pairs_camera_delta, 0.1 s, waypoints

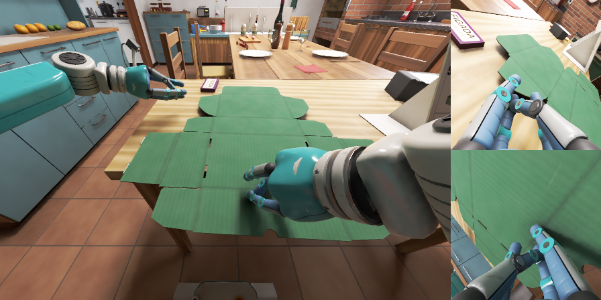R 60 54 256, -34 18 92, -41 86 -32, 0, tips 0 19 113, 18 0 131, 0 25 131, -18 0 131. L -134 -179 431, 89 -6 46, 33 -62 -71, 0, tips 0 -18 112, 18 0 130, 0 -23 131, -18 0 130. Base. Head 0 43. Camera 1011, 0 -73 -68

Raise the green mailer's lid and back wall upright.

R: position x=+0 y=+3 z=+4 rotation rx=-0.1 ry=+0.1 rz=+0.0 thumb thumb_x=+0 thumb_y=+3 thumb_z=-2 index index_x=+0 index_y=+0 index_z=+0 middle middle_x=+0 middle_y=-5 middle_z=-1 ring ring_x=+0 ring_y=+0 ring_z=+0 | L: position x=+10 y=-9 z=+5 rotation rx=-3.0 ry=+1.7 rz=-6.8 thumb thumb_x=+0 thumb_y=-2 thumb_z=-2 index index_x=+0 index_y=+0 index_z=+0 middle middle_x=+0 middle_y=+2 middle_z=+0 ring ring_x=+0 ring_y=+0 ring_z=+1 | base forward=+0 left=+0 turn_left=+0.0 | head pan=-0.1 tilt=+0.0
